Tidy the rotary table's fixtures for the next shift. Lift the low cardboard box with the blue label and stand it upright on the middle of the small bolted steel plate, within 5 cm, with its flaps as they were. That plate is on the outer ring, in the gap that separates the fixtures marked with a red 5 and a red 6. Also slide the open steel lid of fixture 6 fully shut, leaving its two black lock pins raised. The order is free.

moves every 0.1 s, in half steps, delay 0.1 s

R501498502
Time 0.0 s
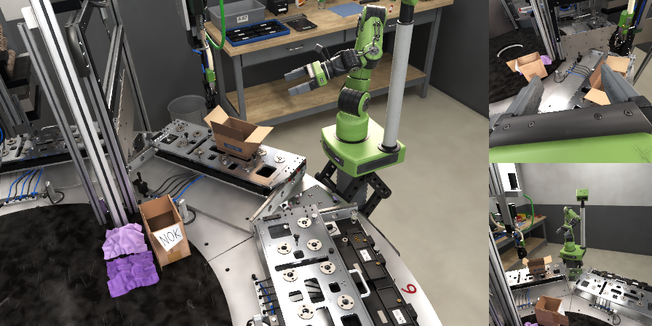C537 R521683597404529498496494600094e605647644

R499502502
R499512502e500512500
R499524502e501528502
R501536502e501542502
R501542502e500544500
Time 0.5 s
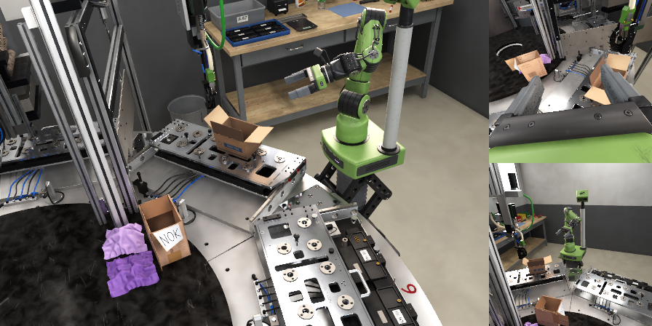C537 R521688597404529498496493600094e605649644

R501552502e499542496
R499546502e499540498
R499538502e501540502
R501536504e501540502
R501536504e501540502
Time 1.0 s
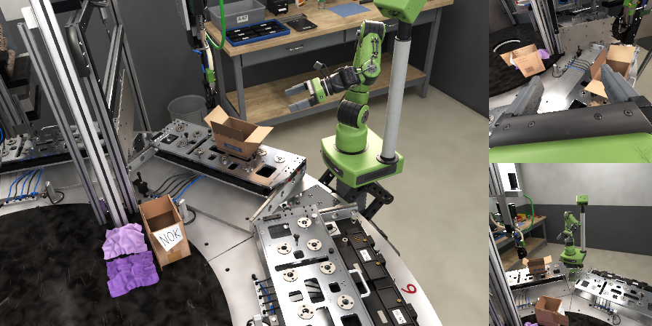C537 R521700597404529498496494600094e605661644

R501536502e501540502
R501536502e500540500
R499538502e500540500
R499538502e500540500
R499538502e500540500
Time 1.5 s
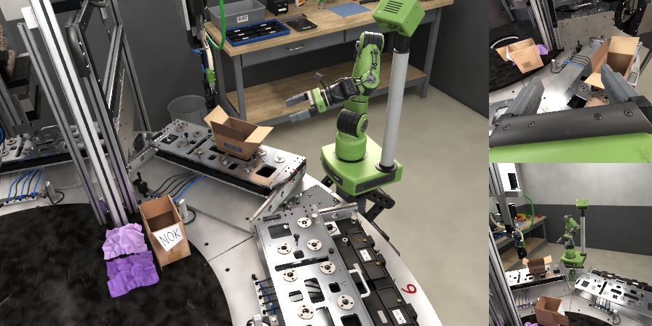C537 R521711597404529498496494600094e605671644

R501538502e500540500
R501536502e501540502
R501536502e501542502
R499532502e503544503
R499522502e504538505
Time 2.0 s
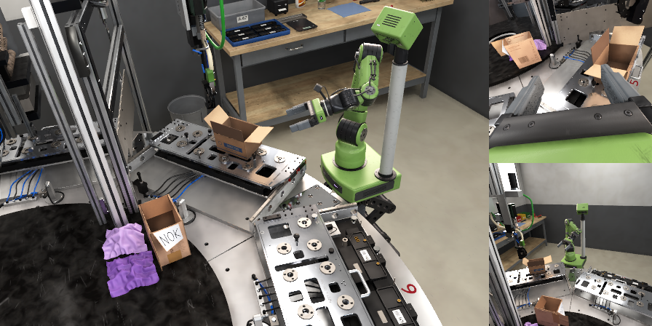C537 R521723597404529498496493600094e605685644

R501510502
hold
hold
hold
hold
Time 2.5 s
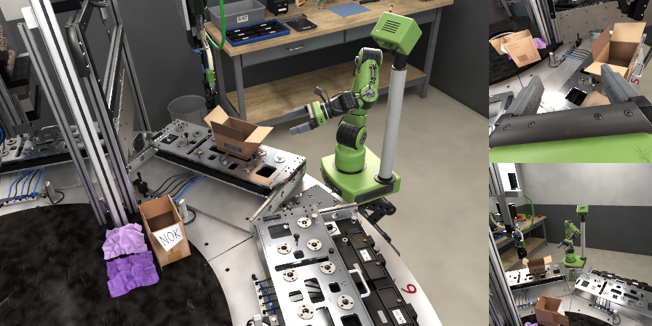C537 R521724597404529498496494600094e605687644

R474504531498510492493
R449508559497520482485
R433512576495524476500
R428516582495526474478
R428518582495528474500
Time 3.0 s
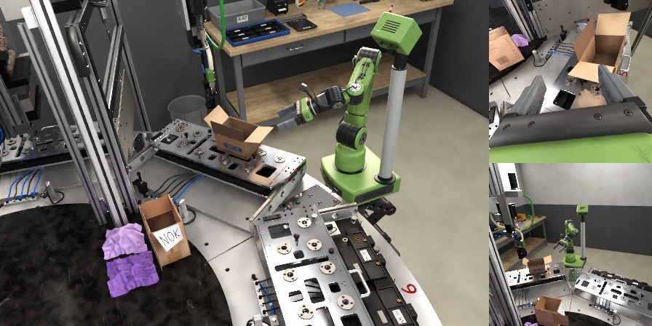C537 R508727612411544513512496599072e603687643

R428520582495528476493
R428520582495528476500
R431522583495528474493
R431524583495528474500
R432526581495528476495
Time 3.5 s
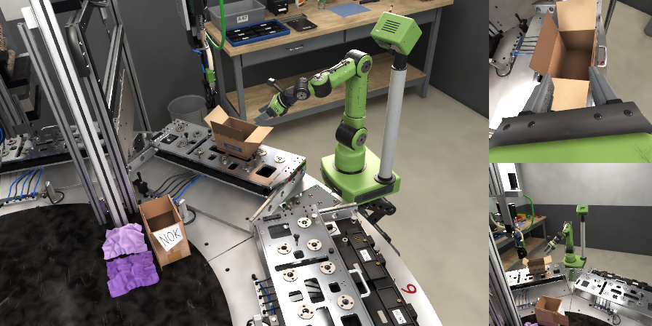C537 R490732631428562530535495594058e592685635

R431528579495528476500
R433530578495528476497
R440528572496524478500
R452524558495520485500
R475512535498512492500
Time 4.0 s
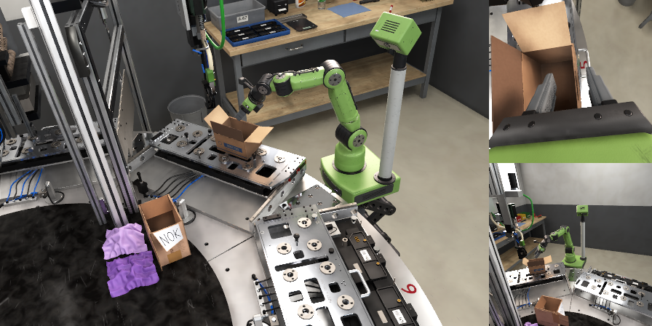C537 R471741652454578542556488582050e561691624

R493502512
hold
hold
hold
hold
R495518510500500500493
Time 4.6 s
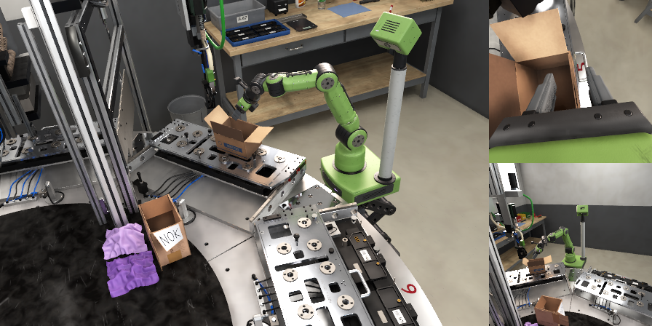C537 R470742653455579543557488581050e559692624

R489538518500500500483
R485550521
R487552520498500501483
R492546517
R497534511
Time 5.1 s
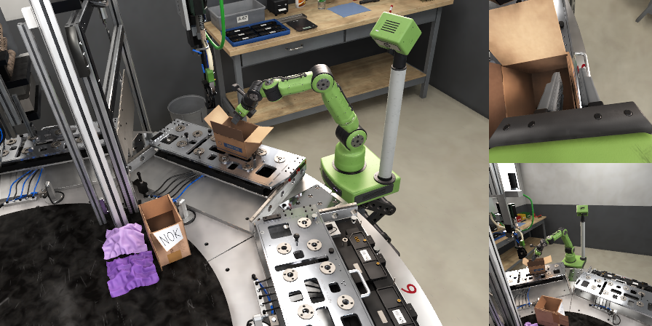C537 R467752657456579543557488581028e555693625

R500518506
hold
hold
R502496501500500500472
hold
